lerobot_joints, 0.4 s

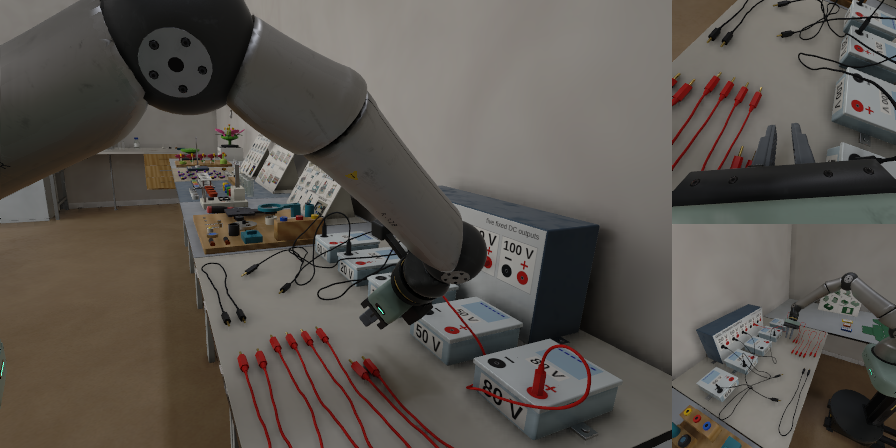R joints 39 58 32 81 20 59 43, 632 -48 68, 7 71 -70, 95 16 26, 19. Torso joints 501. Base. Camera 236 -508 375, 55 80 -25, 83 -56 3
{"j1.pos": 39.1, "j2.pos": 58.1, "j3.pos": 31.9, "j4.pos": 80.7, "j5.pos": 20.5, "j6.pos": 58.8, "j7.pos": 43.4, "grip.pos": 17, "t1.pos": 501.4, "forward.pos": 0.0, "left.pos": 0.0, "turn_left.pos": 0.0}

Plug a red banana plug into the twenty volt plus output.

{"j1.pos": 43.4, "j2.pos": 61.3, "j3.pos": 28.3, "j4.pos": 77.8, "j5.pos": 24.2, "j6.pos": 66.2, "j7.pos": 50.6, "grip.pos": 17, "t1.pos": 501.4, "forward.pos": 0.0, "left.pos": 0.0, "turn_left.pos": 0.0}
